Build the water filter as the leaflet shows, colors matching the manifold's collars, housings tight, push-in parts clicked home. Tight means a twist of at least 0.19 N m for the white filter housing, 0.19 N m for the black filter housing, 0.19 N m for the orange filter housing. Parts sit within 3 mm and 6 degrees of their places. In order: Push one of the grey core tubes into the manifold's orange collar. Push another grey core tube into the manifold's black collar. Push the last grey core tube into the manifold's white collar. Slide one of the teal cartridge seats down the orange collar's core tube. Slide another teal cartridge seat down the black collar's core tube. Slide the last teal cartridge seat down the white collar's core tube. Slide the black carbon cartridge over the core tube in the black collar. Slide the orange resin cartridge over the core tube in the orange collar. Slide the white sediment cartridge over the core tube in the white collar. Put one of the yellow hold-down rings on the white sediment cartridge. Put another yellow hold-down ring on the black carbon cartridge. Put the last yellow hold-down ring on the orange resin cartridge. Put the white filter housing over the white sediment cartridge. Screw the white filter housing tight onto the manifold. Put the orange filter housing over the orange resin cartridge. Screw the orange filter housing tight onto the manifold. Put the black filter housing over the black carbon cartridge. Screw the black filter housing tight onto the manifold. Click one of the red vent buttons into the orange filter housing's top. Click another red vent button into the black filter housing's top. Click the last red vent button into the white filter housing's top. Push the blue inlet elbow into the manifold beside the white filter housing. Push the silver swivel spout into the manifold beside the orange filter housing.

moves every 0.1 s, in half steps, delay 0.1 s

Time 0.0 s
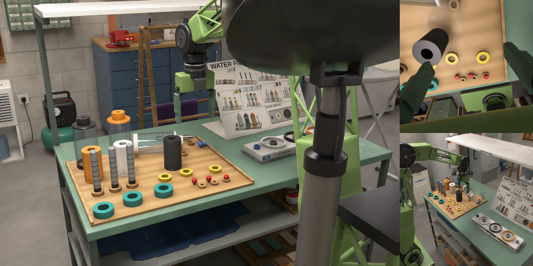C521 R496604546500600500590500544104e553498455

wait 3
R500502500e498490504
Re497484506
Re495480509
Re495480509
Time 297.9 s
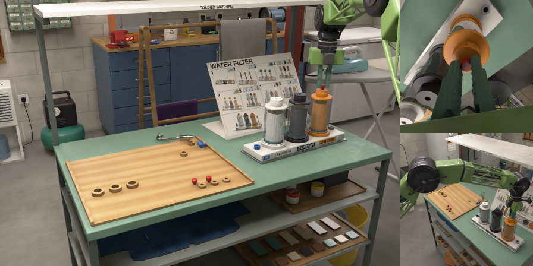C521 R608597595500600499600500493015e608505484

R500510500
R500512500
R500516500
R500518502
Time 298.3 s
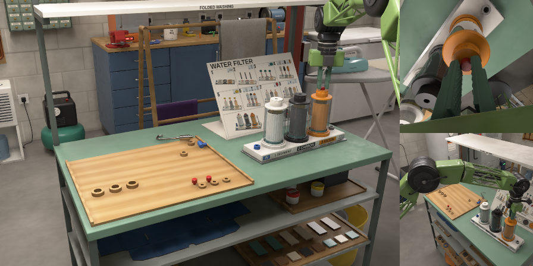C521 R608597595500600500600500493015e608505484

R500502502
hold
hold
hold
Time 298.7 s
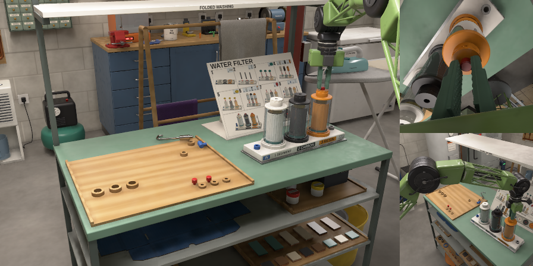C521 R608597595500600499600500493015e608505484

hold
hold
R500498502
R500496502
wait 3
R500498502500500500510
R500500502500500500513
hold
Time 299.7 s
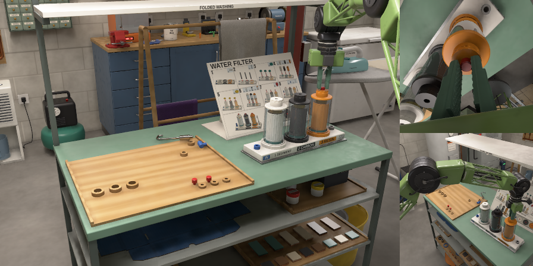C521 R608597595500600499600500493024e608506484

R500502500
hold
R500498500
R500478500
R495460494502500500504
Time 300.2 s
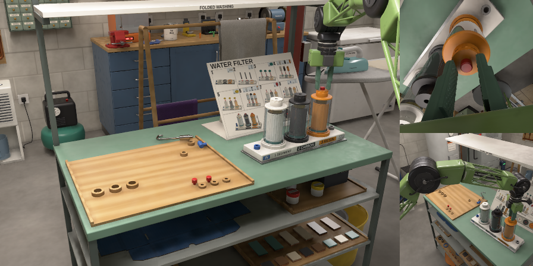C521 R608597595500600499600500493028e608506484

R475462472502496500500
R452478447500492500500
R436496428500490500500
R429506421500488500500
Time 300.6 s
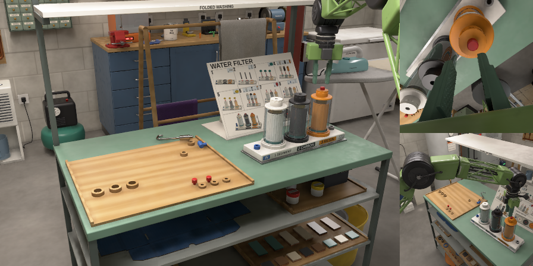C521 R603591590500600500600500496032e605499478

R425508417498488500500
R425510419498488500500
R427510419500488500500
R425510417500488500500
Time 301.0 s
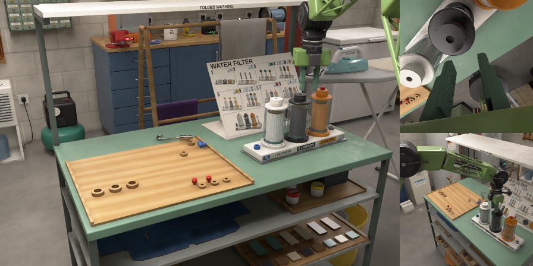C521 R588593573500600500600500505032e598488465

R425512419498490500500
R423518422498490500500
R422522426500488500500
R420526428500488500500
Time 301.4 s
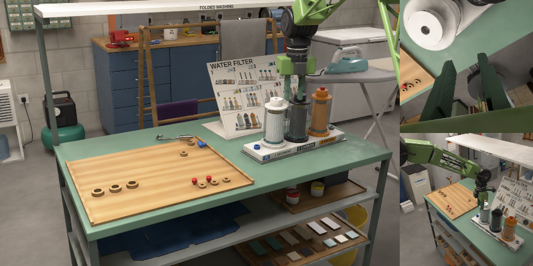C521 R570596553501600500599499514032e588479452

R418532432498488502500
R417536436498488502500
R417542440500488500500
R416546445500488500500
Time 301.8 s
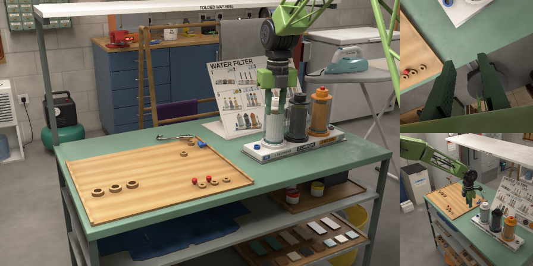C521 R554602541500600500598500522032e581477447

R416550449500488500500
R417554453500488500500
R417556455498488502500
R417558457498488502500
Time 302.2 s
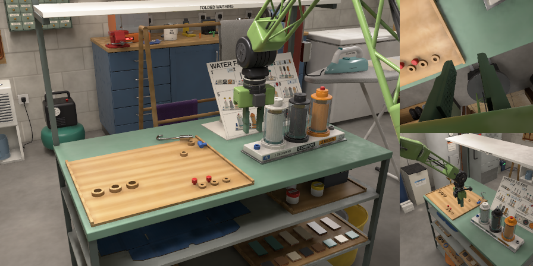C521 R536613529501600500595499530032e571478445

R417558457500490500500
R415556455500490500500
R419558456500488500500
R425556460500490502500
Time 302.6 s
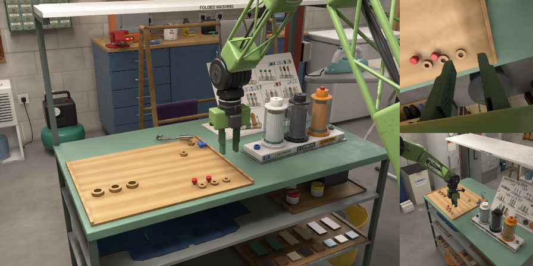C521 R518625520501600500592499538032e558483446

R444554470500492502500
R468546483
R485526492
hold
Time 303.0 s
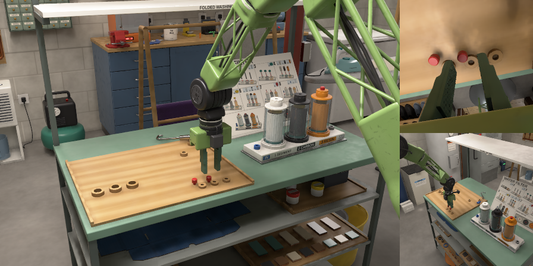C521 R506638513501600500590500543032e548489448

hold
hold
R500512502500498500500
R502522502
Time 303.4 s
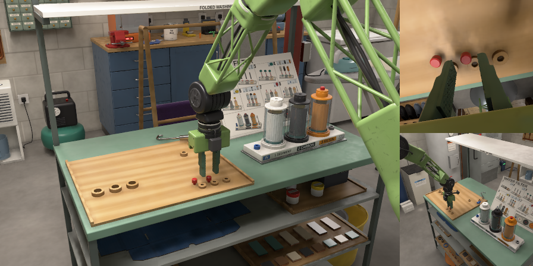C521 R506638513500600500590500543032e548488448

R500526502
R500518500
R500512500
hold
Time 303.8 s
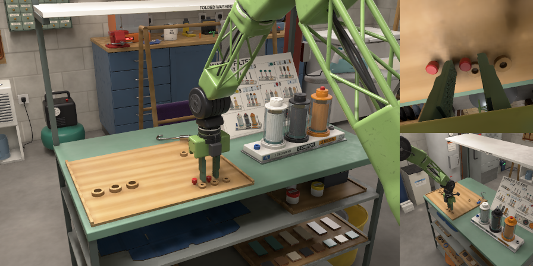C521 R506643513500600500590500544032e546491451

hold
R500500500500500500468
hold
hold
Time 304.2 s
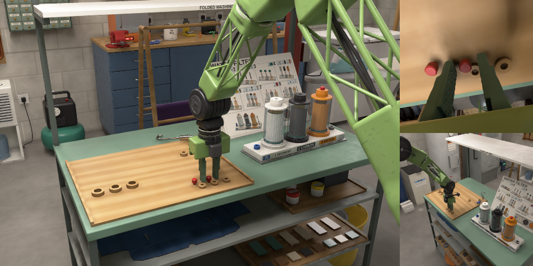C521 R506643513500600500590500544027e546491451

hold
hold
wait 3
R500492500
R504480504
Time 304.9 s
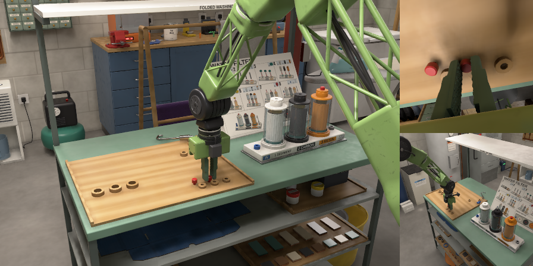C521 R506643513500600500590500544015e546491450

R526462521500502500500
R549450543500506500500
R566442555498508500500
R569438561500506500500
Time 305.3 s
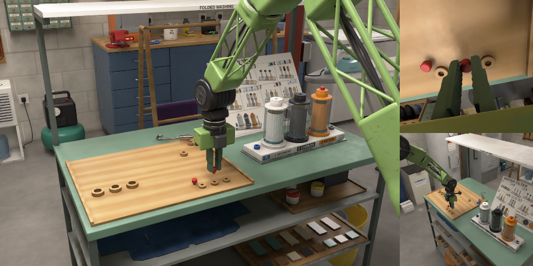C521 R511635518500600500591500542015e552488450

R571438561500506500500
R569436561500506500500
R571438561500508498500
R571438561500508498500
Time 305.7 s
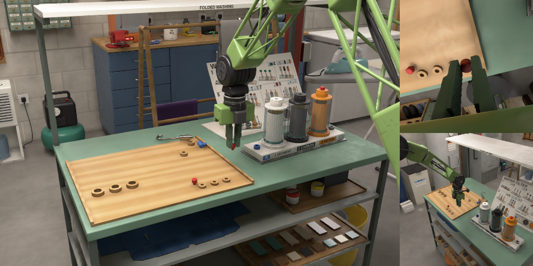C521 R528620532500600500593501537015e566484451

R571438561502506500500
R571438561502506500500
R569438561500508500500
R569438561500508500500
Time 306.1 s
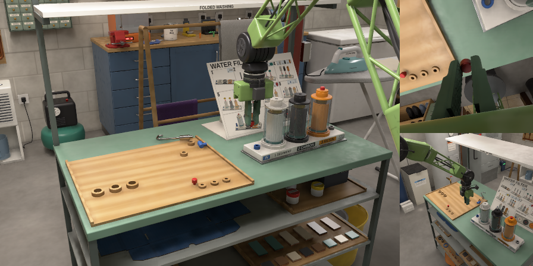C521 R541608544500600500594500533015e574482452

R571438561500506498500
R571438561500506498500
R571442563500508500500
R573450565500508500500
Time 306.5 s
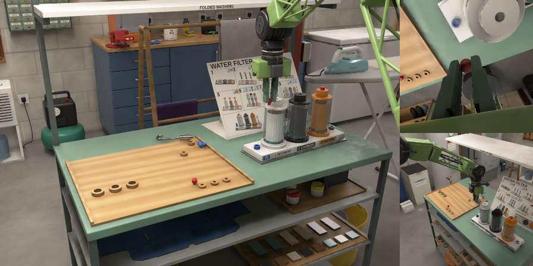C521 R556595557500600499596500528015e582483456

R577474566502506500500
R580502572502506500500
R584514573500508500500
R580516570500508498500
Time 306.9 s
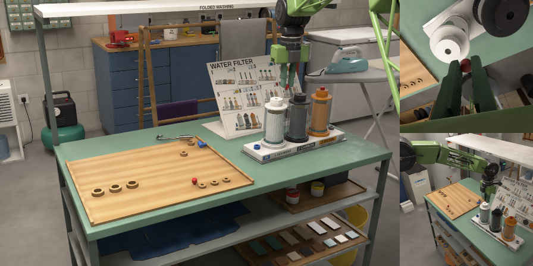C521 R573589571500600500597500523015e590487463

R558524550
R531530527502502500500
R513522511
hold
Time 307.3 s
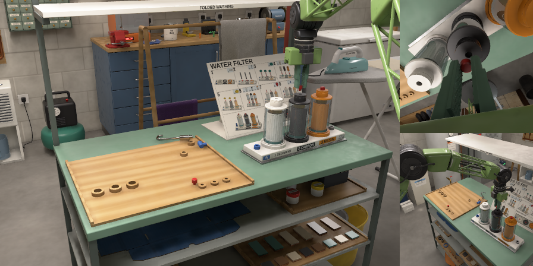C521 R585593582500600500598500519015e596495473

hold
hold
R498502500
R498506500
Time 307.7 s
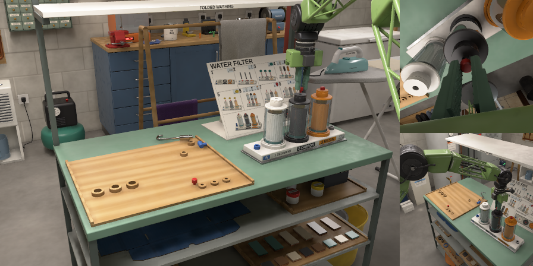C521 R586594582500600500598500519015e596495473

R498510500
R500512500
R500512500
R500512500
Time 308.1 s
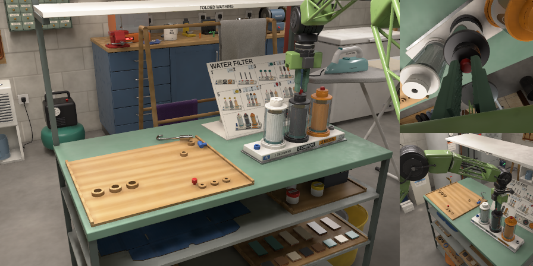C521 R586597582500600500598500519015e596496474

R500512500
R500510498
R500516500
R498518500
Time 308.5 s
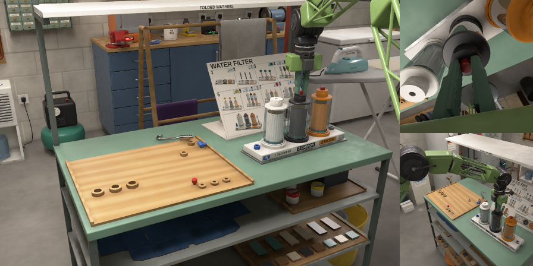C521 R586598582500600500598500519015e596496474

R500500500
R500500500
hold
hold
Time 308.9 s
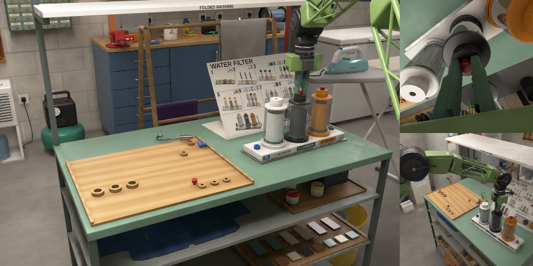C521 R586598582500600500598500519015e596496474

hold
hold
R498498500
R498496500
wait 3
R500498500500500500510
R500500500500500500513
hold
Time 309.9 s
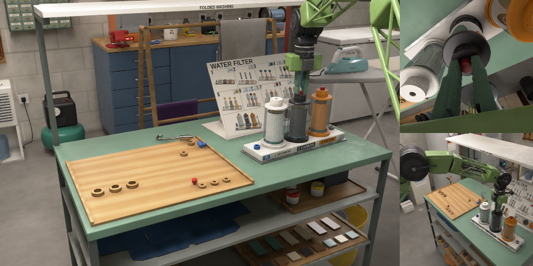C521 R586598582500600500598500519020e596496474

hold
hold
R500498500
R500478500
R496456496500500500504
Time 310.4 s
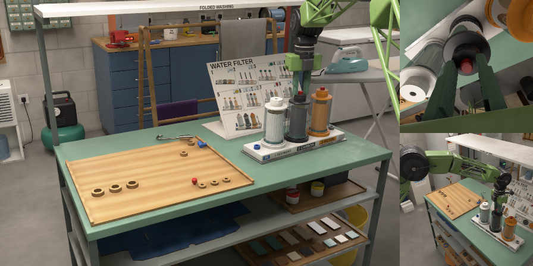C521 R586597582500600500598500519028e596496474

R476440480500494500500
R452442463500488500500
R432462447500482500500
R421490438500480500500
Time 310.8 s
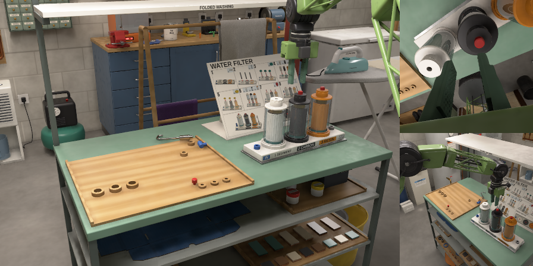C521 R577585575500600500596500527032e592489466

R417518434500480500500
R419530434500480500500
R421538436498480500500
R421542438498480500500
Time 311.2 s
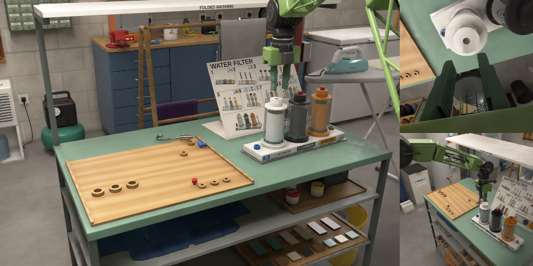C521 R559591561500600500591500541032e584484457

R421544438500480500500
R423544436500482500500
R423544436498482502500
R423548438498482502500
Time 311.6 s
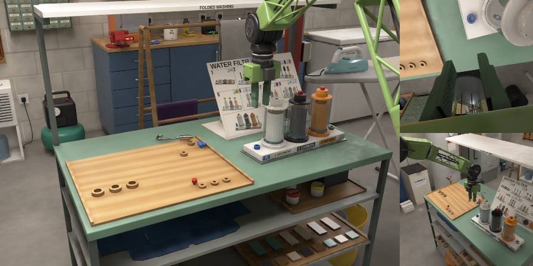C521 R545599549501600500585499552032e577482453

R423548440500482500500
R423548440500482500500
R423548440500480500500
R425550440500480500500
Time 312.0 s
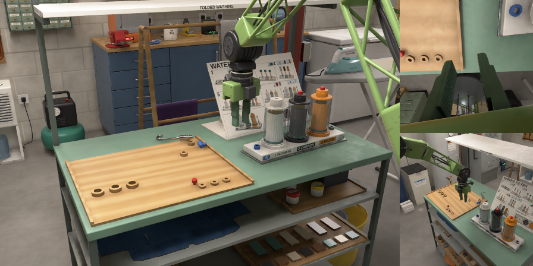C521 R526611535501600500576499565032e565482448

R425550438500482500500
R425552440498482502500
R425554442498482502500
R427556441500482500500
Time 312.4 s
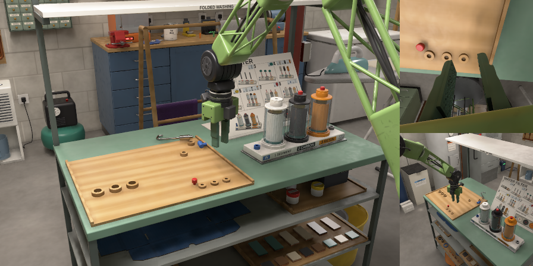C521 R512621523500600500568500574032e557483446

R427556441500482500500
R432554447500482500500
R452552461500488500500
R473544477500494502500
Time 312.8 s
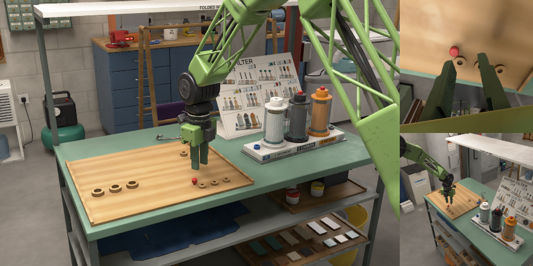C521 R496634511501600500557499582032e543488445

R489526491498496502500
hold
R500500500500500500500
hold
hold
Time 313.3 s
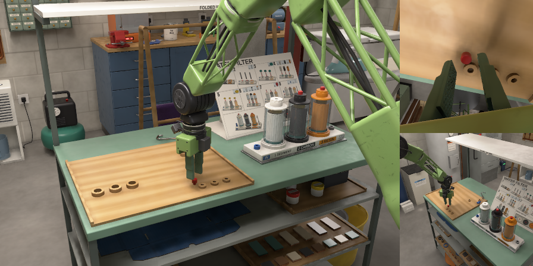C521 R495637510500600500556500583032e542490446

R500512500
R502522500
R500526500
R500520500
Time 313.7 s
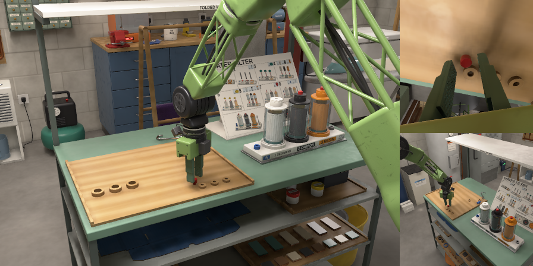C521 R495641510500600500556500583032e540492448

R500512500
hold
R500500500
R500500500500500500468
